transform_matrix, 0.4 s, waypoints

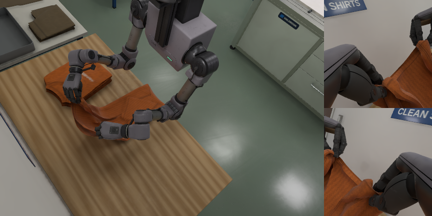R 515 -103 254, 22 51 -83, 72 50 49, 0, tips 15 36 125, 21 49 125, 5 48 126, -11 47 122, -28 48 109. L 515 95 254, 22 -50 -84, -71 50 -49, 0, tips 15 -37 125, 21 -51 126, 5 -51 126, -11 -47 121, -28 -48 109. Base. Camera 792 592 1362, -45 -31 -84, -75 65 16
right matrix: -0.662 0.716 0.220 0.515 0.705 0.497 0.506 -0.103 0.253 0.491 -0.834 0.254; gripper: 0.000; thumb: 0.015 0.036 0.125; index: 0.021 0.049 0.125; middle: 0.005 0.048 0.126; ring: -0.011 0.047 0.122; little: -0.028 0.048 0.109
left matrix: -0.665 -0.714 0.219 0.515 -0.704 0.502 -0.501 0.095 0.248 -0.488 -0.837 0.254; gripper: 0.000; thumb: 0.015 -0.037 0.125; index: 0.021 -0.051 0.126; middle: 0.005 -0.051 0.126; ring: -0.011 -0.047 0.121; little: -0.028 -0.048 0.109
base: 0.000 0.000 0.000

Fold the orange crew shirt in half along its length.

right matrix: -0.686 0.687 0.240 0.492 0.682 0.491 0.542 -0.103 0.254 0.535 -0.805 0.271; thumb: 0.020 0.072 0.107; index: 0.019 0.028 0.115; middle: 0.005 0.038 0.120
left matrix: -0.690 -0.681 0.245 0.491 -0.680 0.494 -0.542 0.095 0.249 -0.540 -0.804 0.271; thumb: 0.020 -0.074 0.106; index: 0.019 -0.029 0.116; middle: 0.005 -0.040 0.121; ring: -0.010 -0.047 0.122
